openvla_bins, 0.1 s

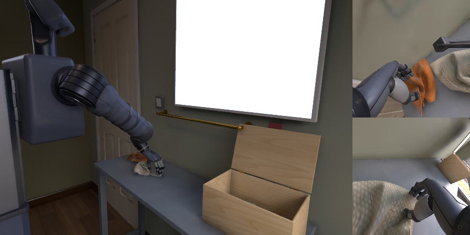R -121 312 1166, 1 99 15, 95 3 -30, 42, tips 15 19 124, 20 75 125, 4 76 125, -13 73 122, -27 75 109. L -255 168 1348, -1 99 15, -82 8 -56, 45, tips 15 -17 124, 21 -77 125, 4 -77 125, -12 -78 121, -28 -79 109. Camera 506, 1 -99 -15

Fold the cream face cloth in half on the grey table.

128 128 128 128 128 128 94 128 128 128 128 127 128 128 128 128 128 128 128 128 128 128 128 128 128 128 128 128 120 128 128 128 128 128 128 128 128 128 128 128 128 128 128 128
